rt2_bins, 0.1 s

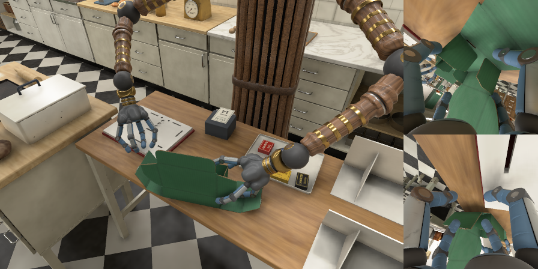R 670 -341 79, 42 40 -82, -47 86 18, 80, tips 0 -50 179, 50 0 179, 0 49 179, -50 0 178. L 706 61 73, 12 -75 -65, -5 65 -76, 137, tips 0 73 179, 88 1 179, 0 -84 179, -86 1 178. Base. Camera 1333 276 863, -69 -33 -65, -41 91 -3

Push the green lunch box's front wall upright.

0 144 125 126 137 133 122 151 128 128 128 128 128 128 128 128 128 128 128 128 128 128 128 128 128 128 59 128 128 128 128 128 128 128 128 128 128 128 128 128 128 128
